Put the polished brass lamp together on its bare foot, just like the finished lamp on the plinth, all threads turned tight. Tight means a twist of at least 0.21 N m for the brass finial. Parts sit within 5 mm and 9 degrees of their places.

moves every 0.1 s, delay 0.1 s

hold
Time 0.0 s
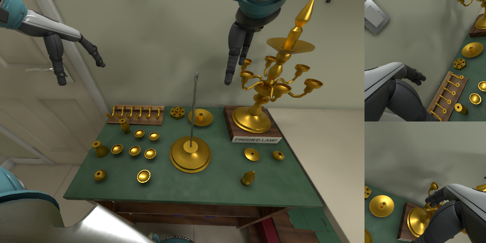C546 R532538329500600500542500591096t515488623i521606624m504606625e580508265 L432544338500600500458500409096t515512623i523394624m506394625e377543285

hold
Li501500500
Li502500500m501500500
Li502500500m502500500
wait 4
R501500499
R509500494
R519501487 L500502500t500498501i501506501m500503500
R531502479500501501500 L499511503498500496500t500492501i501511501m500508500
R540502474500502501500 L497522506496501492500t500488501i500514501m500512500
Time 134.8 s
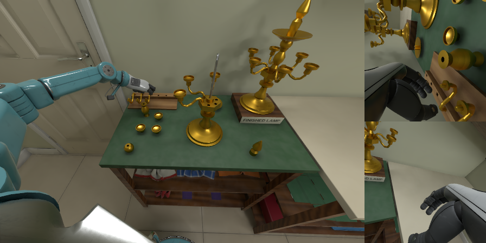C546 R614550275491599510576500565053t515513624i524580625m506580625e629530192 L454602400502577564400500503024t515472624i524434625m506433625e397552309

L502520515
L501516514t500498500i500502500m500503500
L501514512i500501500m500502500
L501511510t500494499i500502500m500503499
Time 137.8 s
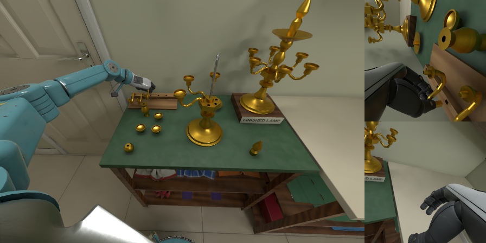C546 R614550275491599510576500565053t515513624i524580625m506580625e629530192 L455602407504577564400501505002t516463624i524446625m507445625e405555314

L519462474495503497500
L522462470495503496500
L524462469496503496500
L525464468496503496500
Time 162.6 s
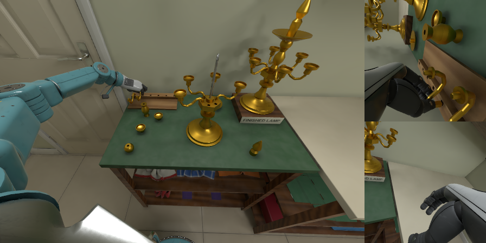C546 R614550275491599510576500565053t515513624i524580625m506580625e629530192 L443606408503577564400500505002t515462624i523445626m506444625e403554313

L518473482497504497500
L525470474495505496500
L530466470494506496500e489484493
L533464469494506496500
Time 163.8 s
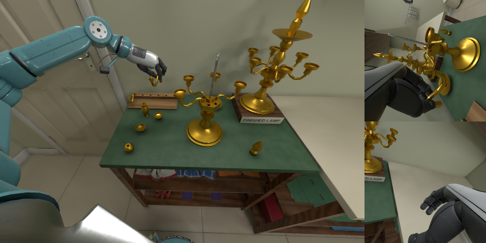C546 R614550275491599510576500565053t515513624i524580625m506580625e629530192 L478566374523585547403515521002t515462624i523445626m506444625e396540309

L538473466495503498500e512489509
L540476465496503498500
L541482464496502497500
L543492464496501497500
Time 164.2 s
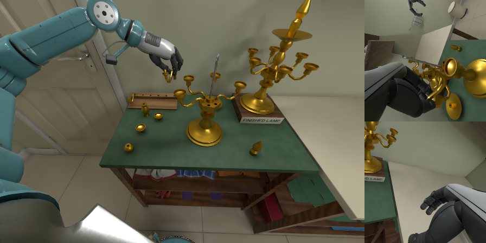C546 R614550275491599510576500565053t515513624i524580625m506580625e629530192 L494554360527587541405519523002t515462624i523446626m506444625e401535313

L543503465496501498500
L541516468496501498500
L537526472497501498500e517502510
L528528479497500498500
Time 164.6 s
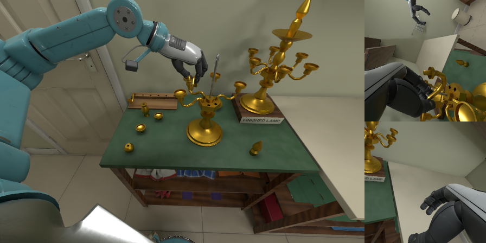C546 R614550275491599510576500565053t515513624i524580625m506580625e629530192 L512555345530589535405523523002t515462624i523446626m506444625e408534318

L519523485
L510513493
hold
L500500500
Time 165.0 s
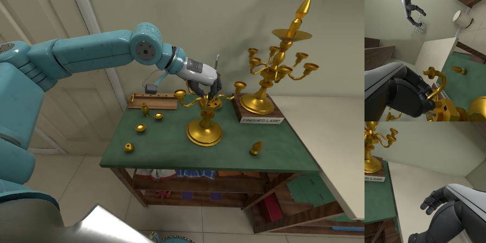C546 R614551275491599510576500565053t515513624i524580625m506580625e629530192 L521565339531589533406525523002t515462624i523446626m506444625e413536320

hold
hold
L500501502499500498500
L500503505498499495500
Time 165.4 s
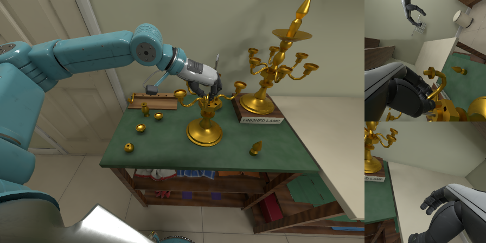C546 R614551275491599510576500565053t515513624i524580625m506580625e629530192 L521565339532589533406525523002t515462624i523446626m506444625e413536320

L500504506498499494500
L500504506498499495500
L500505504499499497500
L500506501
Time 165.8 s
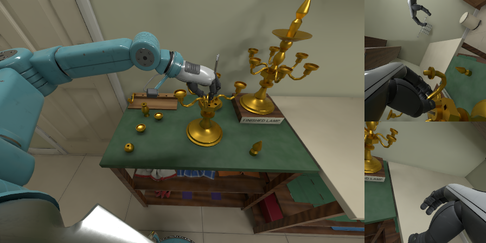C546 R614551275491599510576500565053t515513624i524580625m506580625e629530192 L522566341538587531408533520002t515462624i523446626m506444625e412539320

L500506499500500499500
L500505499
L500503500
L500502500
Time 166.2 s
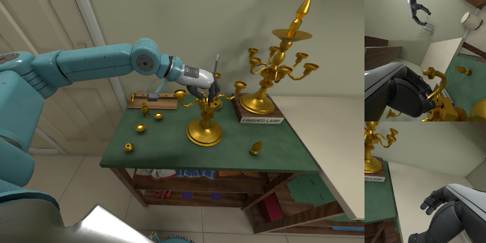C546 R614551275491599510576500565053t515513624i524580625m506580625e629530192 L522569341539587531408534520002t515462624i523446626m506444625e411540320

L499501501
L498501501
L498501501501500500500
L498501500502500500500
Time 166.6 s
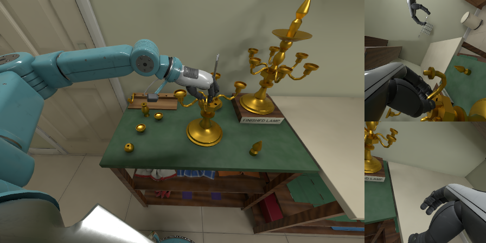C546 R614551275491599510576500565053t515513624i524580625m506580625e629530192 L521569341539587531408534520002t515462624i523446626m506444625e411540319

L499501500503500500500
L500501499504499501500
L501502498506499502500
L502502497508500503500
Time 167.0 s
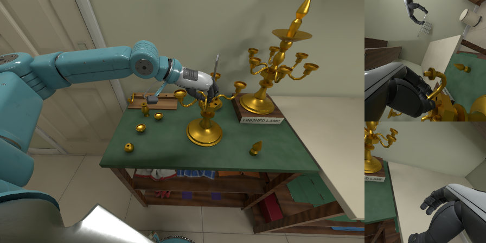C546 R614551275491599510576500565053t515513624i524580625m506580625e629530192 L521570341538585536408532521002t515462624i523446626m506444625e410540319

L503502497508500504500
L503502496508499504500
L502501497505499503500
L501500498502500501500
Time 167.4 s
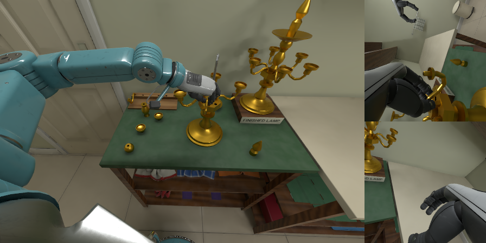C546 R614551275491599510576500565053t515513624i524580625m506580625e629530192 L522571340533582546406525524002t515462624i523446626m506444625e412540320

L500500500
hold
hold
L501502498504501504500
L502504497507503507500
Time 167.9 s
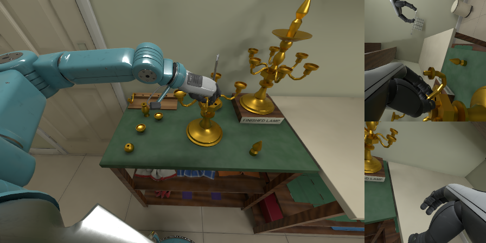C546 R614551275491599510576500565053t515513624i524580625m506580625e629530192 L522571340533582546406524524002t515462624i523446626m506444625e412540320

L503506497506503508500
L502506498504501507500e509494504
L501506498502500505500e507495503
L501505499501500503500
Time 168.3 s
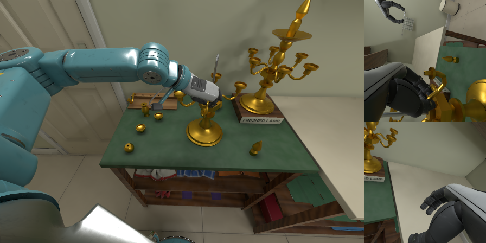C546 R614551275491599510576500565053t515513624i524580625m506580625e629530192 L523573339526581552405512529002t515462624i523446626m506444625e416538322

hold
hold
L498500500500504500500
L496500501500508500500t500488496i499508497m500506497
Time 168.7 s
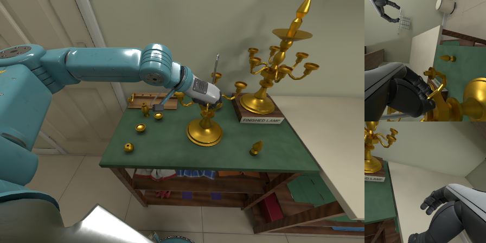C546 R614550274491599510576500565053t515513624i524580625m506580625e629530192 L523574339524581553405510529002t515462624i523446626m506444625e417537322

L494500502500513500500
L492500503500516500500
L492500505499518500500
L492500506500519500500
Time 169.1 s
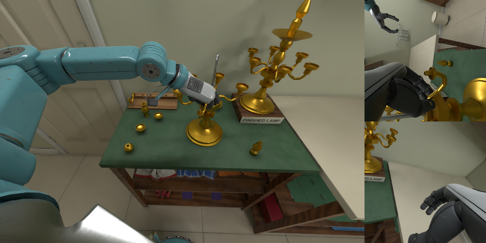C546 R614550275491599510576500565053t515513624i524580625m506580625e629530192 L521574340533581548411510544002t515462624i524446626m506444625e414537321

L493500506500519500500
L493500506500519500500
L493500506500519500500
L494500507500519500500e509505504
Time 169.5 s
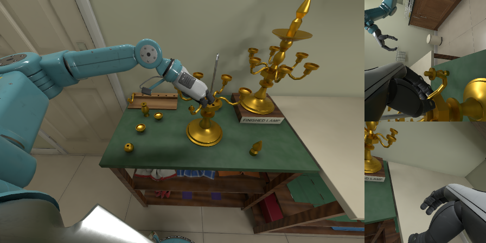C546 R614550275491599510576500565053t515513624i524580625m506580625e629530192 L518574342544581537426510566002t515462624i524446626m506444625e413541321

L494500507500519500500
L495500508501519501500
L495500508501518501500t502488496
L496499508500518500500
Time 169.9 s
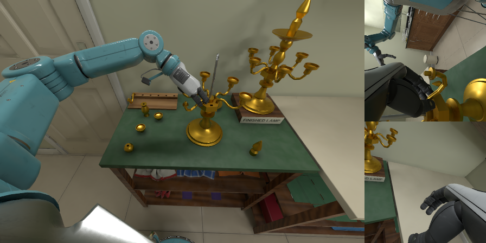C546 R614550274491599510576500565053t515513624i524580625m506580625e629530192 L516574344553581524447510584002t515462624i524446626m506444625e418544323

L497500509500518500500
L497500508500518501500
L498500507501515501500
L499500505500511500500
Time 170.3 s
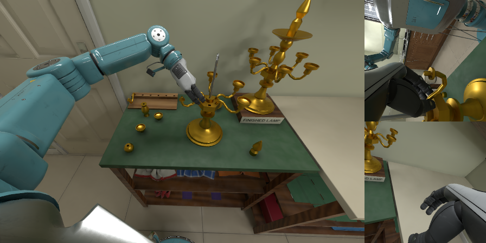C546 R614550275491599510576500565053t515513624i524580625m506580625e629530192 L515574347558581509471510595002t515462624i524446626m506444625e428545326

L499500503500505500500
L499500501
hold
hold
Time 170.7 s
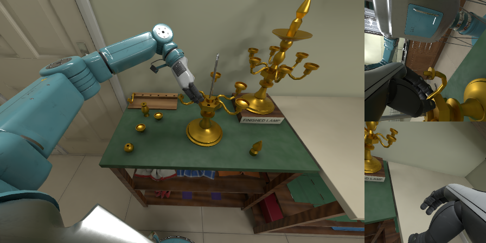C546 R614550275491599510576500565053t515513624i524580625m506580625e629530192 L515574348558581504480510598002t515462624i524446626m506444625e432545327

hold
Lt501494498i499504498m500503498
Lt500501500i500501500m500501500
Li500499500m500499500
Lt500501500i500498500m500498500
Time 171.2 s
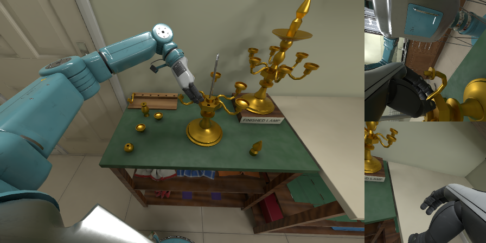C546 R614550275491599510576500565053t515513624i524580625m506580625e629530192 L515574348558581504480510597005t515464624i525445626m506443625e432545327

Lt500502500i500498500m500498500
L500500500500501500500t500503500i500498500m500497500
Lt500508500i500490499m500492500
Li500488499m500492500
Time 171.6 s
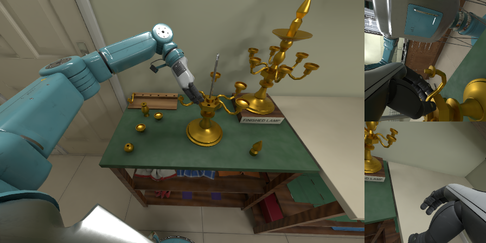C546 R614550275491599510576500565053t515513624i524580625m506580625e629530192 L515574348558581504481510598010t515466624i525442626m506440625e432545327

L500500500i499491499m500495500
Li499497500
Li499501500
Li500502500
L497495500e496494499
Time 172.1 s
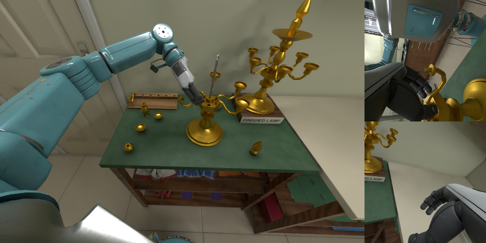C546 R614550275491599510576500565053t515513624i524580625m506580625e629530192 L515574348558581503481510598024t515472624i524432625m506434625e433545327

L490486499
L485479499500499500500
L483477499500498501500
L485479499500495502500t500506500i500494500m500494500
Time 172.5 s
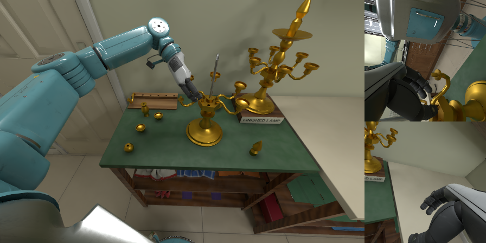C546 R614550274491599510576500565053t515513624i524580625m506580625e629530192 L511569348558581504480510598024t515472624i524434625m506434625e430542326

L489484499499491504500t500512500i500489500m500489500
L491487501498487505500t500516500i500484500m500484500
L490488502498484506500t500513500i500487500m500487500
L487489504498483507500
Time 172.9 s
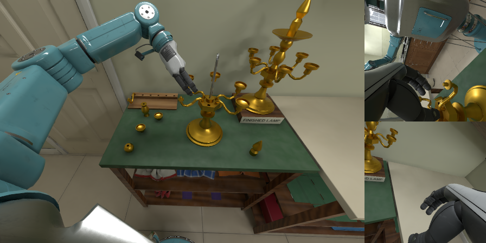C546 R614550275491599510576500565053t515513624i524580625m506580625e629530192 L506562348553584510468509594044t515483624i524423625m506423625e424539325

L484491505497482507500e484488494
L483494507496482507500
L482497508496482506500
L481501509496483506500
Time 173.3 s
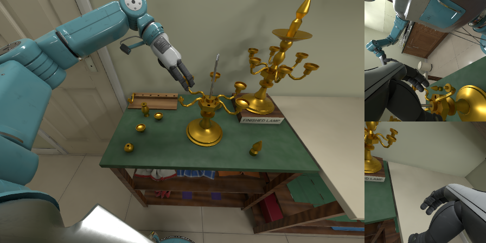C546 R614550275491599510576500565053t515513624i524580625m506580625e629530192 L500559350541590518444508583060t515490624i524416625m506416625e416535322

L481505511495483506500
L481508511495483506500
L481512512495482506500
L482515512494482506500
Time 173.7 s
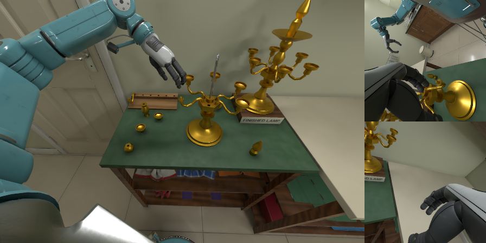C546 R614550275491599510576500565053t515513624i524580625m506580625e629530192 L491560354528594521425508566060t515490624i524416625m506416625e411535319

L483518513494482505500
L483520513494483504500e490500494
L483522513494483504500e491502495
L484524513493483504500e493505496
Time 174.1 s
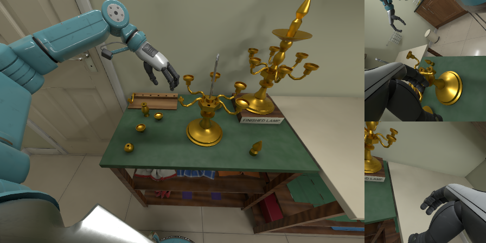C546 R614551275491599510576500565053t515513624i524580625m506580625e629530192 L483568360516597518410507544060t515490624i524416625m506416625e406536317

L486528514493482503500e495507498
L487529514493482503500
L487531513493483503500
L488532513492483502500
